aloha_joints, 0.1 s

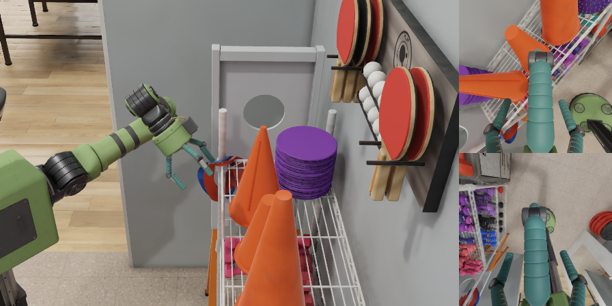R joints 114 41 -100 88 -72 97 -134, 507 -213 63, 0 0 -100, 0 -100 0, 102. L joints 153 84 -99 125 -92 108 -127, 385 405 221, 64 24 -73, 33 -94 -2, 102. Torso joints 882. Camera 1144 -315 1031, -56 60 -58, 72 69 2
[2.662, 1.467, -1.725, 2.181, -1.603, 1.883, -2.224, 1.00, 1.991, 0.724, -1.746, 1.532, -1.261, 1.689, -2.342, 1.00, 0.882]

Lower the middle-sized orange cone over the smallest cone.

[2.634, 1.662, -1.653, 2.249, -1.767, 1.810, -2.323, 1.00, 1.993, 0.723, -1.746, 1.531, -1.261, 1.690, -2.342, 1.00, 0.881]
